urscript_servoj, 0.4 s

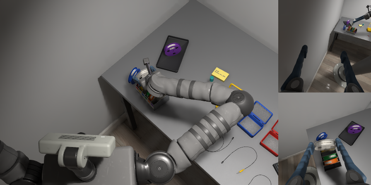R joints 112 62 -119 132 -147 58 45, 549 -200 202, 67 26 -70, 43 -90 7, 81. L joints 155 24 72 125 3 136 132, 165 507 362, 76 -39 -52, -51 -86 -10, 124. Camera -296 -277 1594, 47 7 -88, -6 -99 -11
servoj([1.9473, 1.0780, -2.0721, 2.2984, -2.5596, 1.0090, 0.7934]) # right
rq_move(89) # right
servoj([2.7109, 0.4191, 1.2596, 2.1785, 0.0561, 2.3666, 2.3104]) # left
rq_move(0) # left

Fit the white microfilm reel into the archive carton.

servoj([2.0109, 1.4584, -2.1321, 2.3842, -2.2142, 0.8353, 0.3021]) # right
rq_move(101) # right
servoj([2.7084, 0.4186, 1.2605, 2.1790, 0.0579, 2.3665, 2.3105]) # left
